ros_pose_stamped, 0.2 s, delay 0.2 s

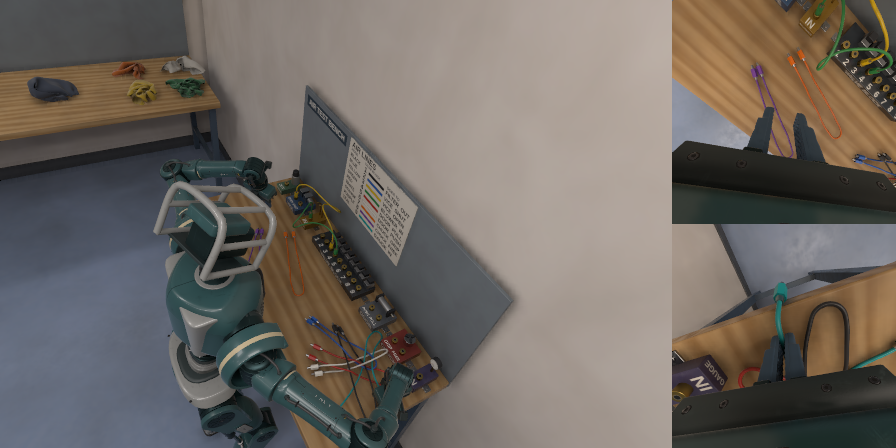R 423 -383 26, 1 1 -100, -99 12 -1, 5. L 334 382 284, 25 14 -96, 46 -89 -1, 27. Base. Camera -125 -667 1344, 43 56 -70, 86 -50 13
right_pose: {position: {x: 0.4233, y: -0.3834, z: 0.0259}, orientation: {x: -0.664, y: 0.748, z: -0.001, w: 0.006}}
right_gripper: {position: 0.0051}
left_pose: {position: {x: 0.3335, y: 0.3821, z: 0.2838}, orientation: {x: -0.961, y: -0.237, z: -0.138, w: 0.037}}
left_gripper: {position: 0.0268}
base: {forward: 0.0000, left: 0.0000, turn_left: 0.000}

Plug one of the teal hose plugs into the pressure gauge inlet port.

right_pose: {position: {x: 0.4077, y: -0.3586, z: 0.0839}, orientation: {x: -0.554, y: 0.832, z: 0.001, w: 0.005}}
right_gripper: {position: 0.0003}
left_pose: {position: {x: 0.3330, y: 0.3824, z: 0.2841}, orientation: {x: -0.961, y: -0.237, z: -0.138, w: 0.037}}
base: {forward: -0.0001, left: 0.0003, turn_left: 0.000}
